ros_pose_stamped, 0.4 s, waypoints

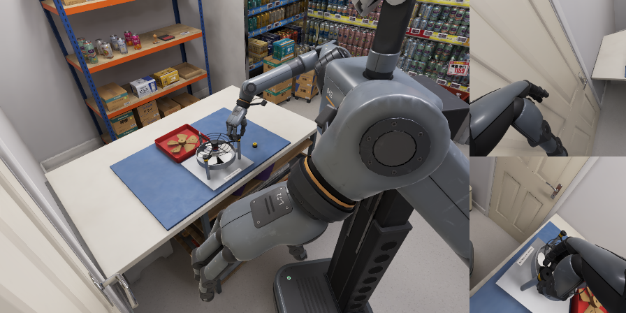R 350 -455 164, -1 1 -100, 77 64 0, 31, tips 17 23 123, 26 70 125, 6 70 125, -13 40 67. L 429 416 615, 0 0 -100, -100 0 0, 96, tips 17 13 122, 29 -106 123, 6 -107 125, -18 -107 121. Base. Camera 459 601 946, -6 -76 -65, -99 12 -5
right_pose: {position: {x: 0.3499, y: -0.4549, z: 0.1643}, orientation: {x: -0.422, y: -0.907, z: -0.002, w: 0.004}}
right_gripper: {position: 0.0308}
right_thumb: {thumb_x: 0.0168, thumb_y: 0.0231, thumb_z: 0.1235}
right_index: {index_x: 0.0257, index_y: 0.0704, index_z: 0.1245}
right_middle: {middle_x: 0.0056, middle_y: 0.0702, middle_z: 0.1249}
right_ring: {ring_x: -0.0131, ring_y: 0.0404, ring_z: 0.0668}
left_pose: {position: {x: 0.4293, y: 0.4164, z: 0.6154}, orientation: {x: 0.707, y: -0.707, z: 0.000, w: 0.000}}
left_gripper: {position: 0.0960}
left_thumb: {thumb_x: 0.0169, thumb_y: 0.0127, thumb_z: 0.1219}
left_index: {index_x: 0.0291, index_y: -0.1060, index_z: 0.1235}
left_middle: {middle_x: 0.0056, middle_y: -0.1069, middle_z: 0.1246}
left_ring: {ring_x: -0.0180, ring_y: -0.1070, ring_z: 0.1210}
base: {forward: 0.0000, left: 0.0000, turn_left: 0.000}

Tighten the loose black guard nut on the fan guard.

right_pose: {position: {x: 0.3485, y: -0.4553, z: 0.1655}, orientation: {x: 0.000, y: -1.000, z: -0.004, w: 0.005}}
right_gripper: {position: 0.0307}
right_thumb: {thumb_x: 0.0165, thumb_y: 0.0224, thumb_z: 0.1235}
right_index: {index_x: 0.0257, index_y: 0.0713, index_z: 0.1247}
right_ring: {ring_x: -0.0131, ring_y: 0.0404, ring_z: 0.0669}
left_pose: {position: {x: 0.4292, y: 0.4161, z: 0.6155}, orientation: {x: 0.707, y: -0.707, z: 0.000, w: 0.000}}
